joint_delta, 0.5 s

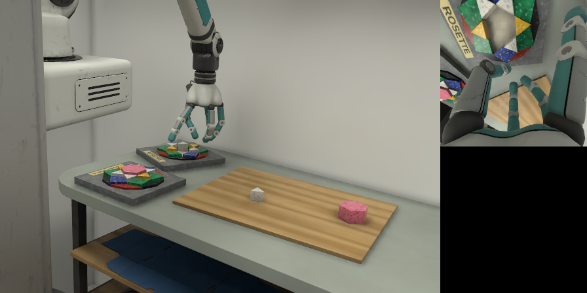R joints -1 57 79 0 44 95, 689 7 92, 0 -1 -100, -7 -100 1, 27, tips 0 -21 147, 106 -35 135, 13 18 147, -13 18 147, -106 -34 135. Torso joints 842. Base. Camera -445 -509 416, 89 36 -27, 39 -92 7

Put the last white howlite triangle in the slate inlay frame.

R605418666503419427499t500500500i507498494m500500500r500500500l493497495 B500500500
